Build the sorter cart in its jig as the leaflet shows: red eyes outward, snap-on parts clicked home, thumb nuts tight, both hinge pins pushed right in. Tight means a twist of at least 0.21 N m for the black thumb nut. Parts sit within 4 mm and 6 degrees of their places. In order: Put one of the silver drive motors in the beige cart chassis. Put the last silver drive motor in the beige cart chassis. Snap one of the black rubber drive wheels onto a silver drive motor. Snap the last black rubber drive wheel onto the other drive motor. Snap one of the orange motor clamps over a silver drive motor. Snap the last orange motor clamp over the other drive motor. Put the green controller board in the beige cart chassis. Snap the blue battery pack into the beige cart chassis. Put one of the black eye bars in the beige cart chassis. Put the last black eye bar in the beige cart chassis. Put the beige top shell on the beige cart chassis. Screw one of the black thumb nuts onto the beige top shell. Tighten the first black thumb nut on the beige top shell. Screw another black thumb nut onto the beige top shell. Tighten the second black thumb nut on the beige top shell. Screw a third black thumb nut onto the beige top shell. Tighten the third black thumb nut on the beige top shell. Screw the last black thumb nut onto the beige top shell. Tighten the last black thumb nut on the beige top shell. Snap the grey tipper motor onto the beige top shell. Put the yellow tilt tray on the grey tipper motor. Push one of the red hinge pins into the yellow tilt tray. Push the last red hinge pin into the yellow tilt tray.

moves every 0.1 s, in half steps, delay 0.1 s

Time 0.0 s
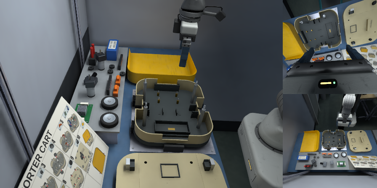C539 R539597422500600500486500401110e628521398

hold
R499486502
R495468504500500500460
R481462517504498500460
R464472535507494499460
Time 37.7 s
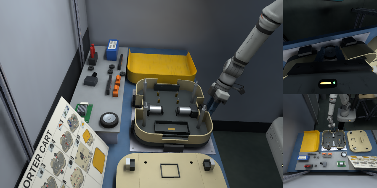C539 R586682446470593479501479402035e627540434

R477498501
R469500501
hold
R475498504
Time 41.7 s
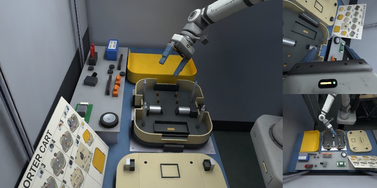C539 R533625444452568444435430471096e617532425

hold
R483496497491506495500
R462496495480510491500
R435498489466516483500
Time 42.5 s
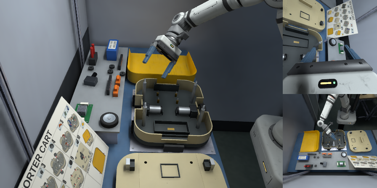C539 R516625441454557432422438501096e604541432

R415548476451512461500
R420558471455508461500
R422568468460506461500
R428578465466502463500
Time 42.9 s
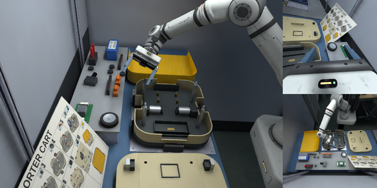C539 R498635436462542418409468526096e585561439

R434584459472500468500
R445586451480500478500
R453580449487500486500
R467556452495500493500
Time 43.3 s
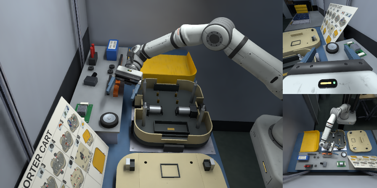C539 R484652428470532410405496530096e570584440

R479534459
R492514477500502500500
R498506492
hold
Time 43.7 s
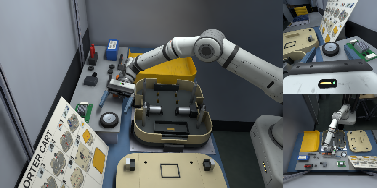C539 R479660419472531409405500530096e565592437

hold
R495506484498500499500
R489512466
R485516457
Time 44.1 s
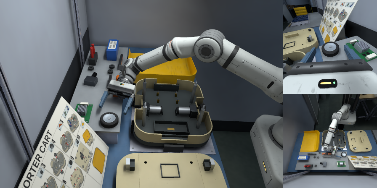C539 R478661419471531409405500530096e565592437

R487512461
R495506476
hold
hold
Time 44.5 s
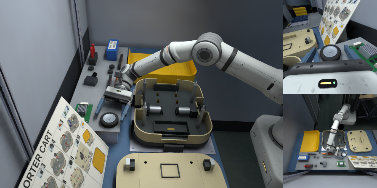C539 R476664411472530409405501530096e563593433

hold
R498500499500500500460
R499500497500500500460
R499500497500500500460
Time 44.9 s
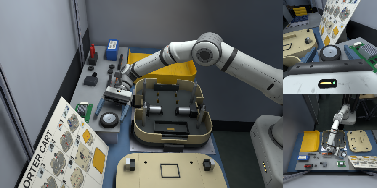C539 R476664411472530409405501530091e563593433

R501500498500500500460
R500500500500500500460
R500500500500500500490
R500500500500500500490
R500496500500500500490
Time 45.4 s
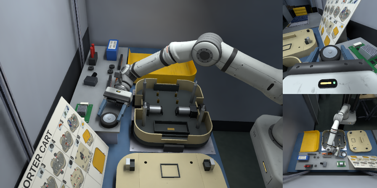C539 R476664411472530409405501530073e563593433

R502478501
R504458505501500494500
R514446517507498474500
R520446530515496456500
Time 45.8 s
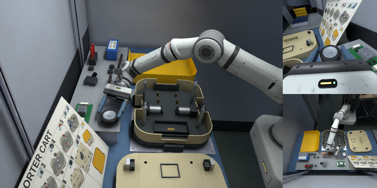C539 R476658411473532409405504530073e564590432

R524460539524496440500
R528476543528500433500
R528494543536506431500
R528502545541512434500
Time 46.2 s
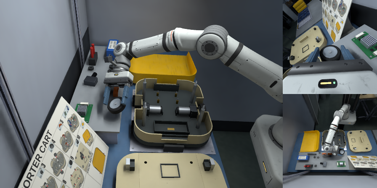C539 R482651419493555417414539533073e565586432

R528510545546516438500
R528516545548520442500
R525520546553526447500
R525524546556530453500
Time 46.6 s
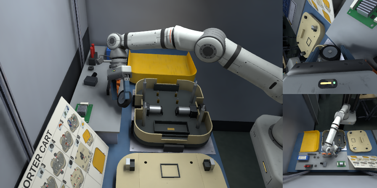C539 R487654429513578439441556558073e564588430

R522528542559532460500
R521532541562536466500
R519538540565538474500
R517542539564538480500
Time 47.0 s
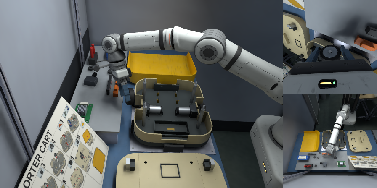C539 R491660438526592470474536590073e562587426

R515550536556534486500
R511558529545528493500
R508558518527516497500
R505544507
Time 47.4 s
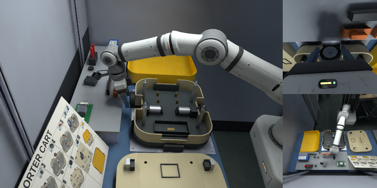C539 R494671445530595498498502600073e561585421

R502524501503500499500
hold
hold
hold
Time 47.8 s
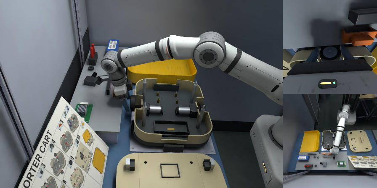C539 R495675445531595501499500600073e560587420

R503510499
R505520498
R507526499
R506524501498502499500
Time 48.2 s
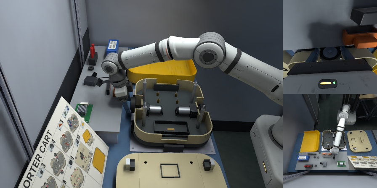C539 R495678445531595500498500600073e560587420

R507524499
R507522499
R512514500501500498500
R516504500
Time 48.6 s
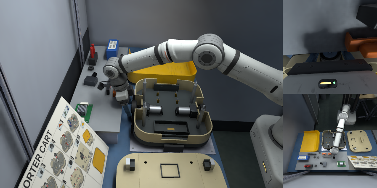C539 R497683445531595499499501600073e560589421

R518498501
R519498499
hold
hold
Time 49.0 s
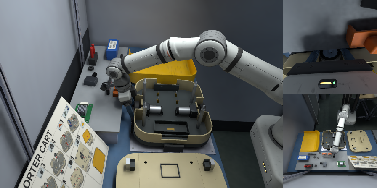C539 R499683445531595500500500600073e561586421

hold
R507498499499500497510
R507500499499500497509
hold
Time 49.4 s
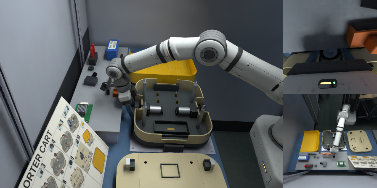C539 R499683445531595500500500600077e561586421

R507500499
R501498498
R489494499
R482492499
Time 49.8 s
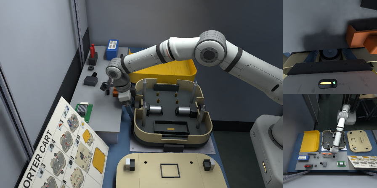C539 R499683445532595500500501600082e561586421

hold
hold
hold
R500498500500500500460
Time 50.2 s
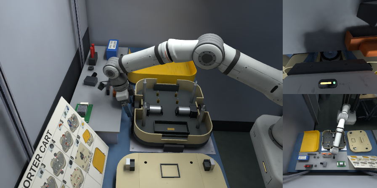C539 R497682445532595500499501600082e560589421

R500500500500500500460
R500500500500500500460
R500498500500500500460
R500498500
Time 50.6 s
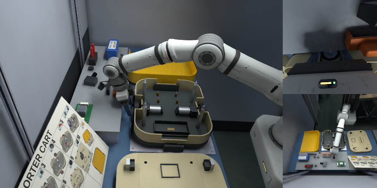C539 R497682445532595500499501600061e560589421

hold
hold
hold
R504500500
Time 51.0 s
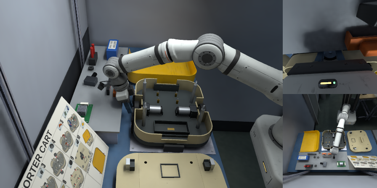C539 R497682445532595500499501600035e560589421

R513500501
R521500500
R522500501
R525500500
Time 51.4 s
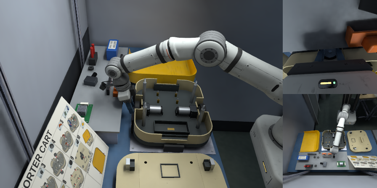C539 R499682445531595500499501600035e561586421

R532500500
R536500502
R531502501
hold
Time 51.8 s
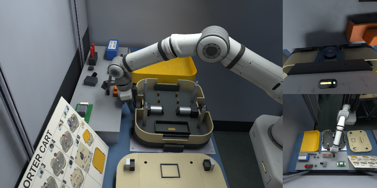C539 R500682445529596500499500600035e562582421

hold
R527502501
R530502500
R530502500499500493500
hold
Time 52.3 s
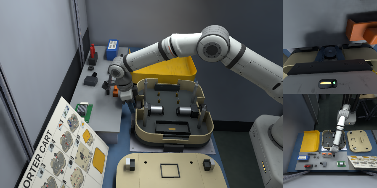C539 R500682445529596500499500600035e563581421

hold
R517502503
R502502501
R487500502
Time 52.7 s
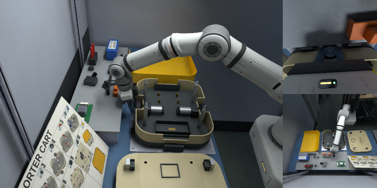C539 R500682445529596500499500600035e563581421

R477496501499498497500
R478478502498490499500
R490456501493480501491
R494442503487460502500
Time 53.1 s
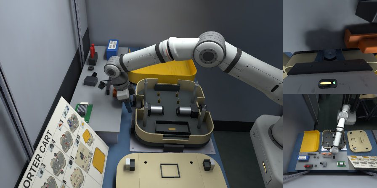C539 R497680445531595500497501600035e560587421

R493442505482442504500
R491450504479430504500
R494454503476424505500
R495462504476422505500
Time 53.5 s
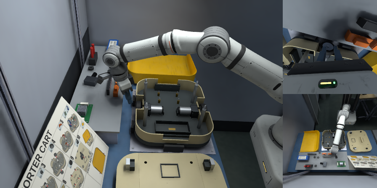C539 R495669446528596500460512591026e562582420

R494466506478424506500
R494472506481424505500
R495472504481422505500
R495472504481422505500
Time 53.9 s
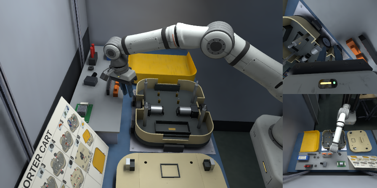C539 R494662447525597499418521553026e564578421

R495472504481422505500
R494472506483422506500
R493470505484422505500
R494472506484422505500
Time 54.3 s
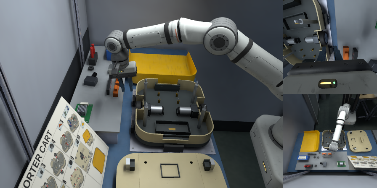C539 R493656448521598499402521498026e566575421

R493474505485422506500
R494474506485422506500
R493472505487420507500
R492472507488420505500
